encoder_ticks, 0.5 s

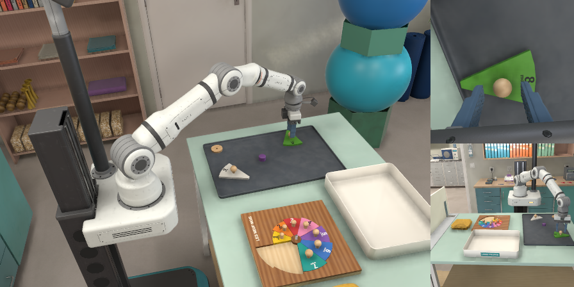R joints -26 64 55 1 61 32, 707 313 49, 0 1 -100, -12 -99 -1, 46. Torso joints 550. Base. Camera 199 -983 1005, 10 80 -59, 98 -18 -6
1756,2778,2674,2056,2739,2413,46,550,0,0,2048

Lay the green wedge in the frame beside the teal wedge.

1756,2789,2671,2056,2731,2413,16,550,0,0,2048
